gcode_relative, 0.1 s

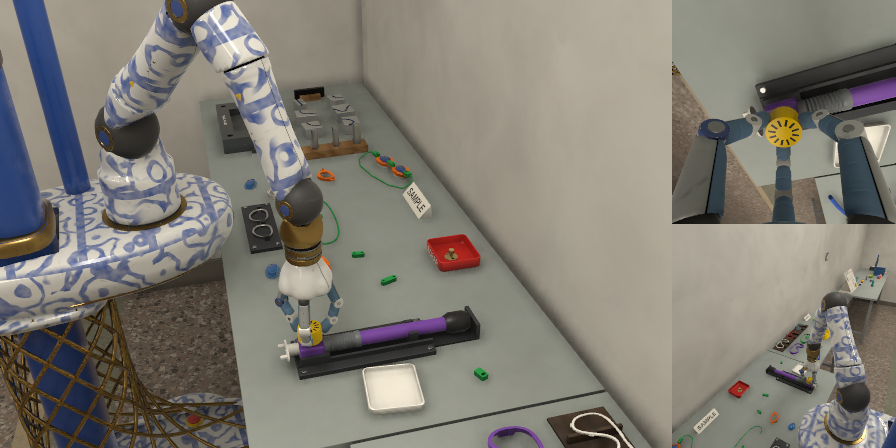R 282 -322 66, 0 0 -100, 60 -80 0, 35, tips 0 -26 146, 22 14 146, -21 11 146. Base. Camera 47 -1231 819, 26 82 -50, 94 -33 -5

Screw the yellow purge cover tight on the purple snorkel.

G91 G1 X0.6 Y0.1 Z0.2 A0.2 B-0.3 C12.7 S19.8
M100 (index) 0.3 -1.2 -0.2
M100 (middle) 1.6 1.1 -0.6
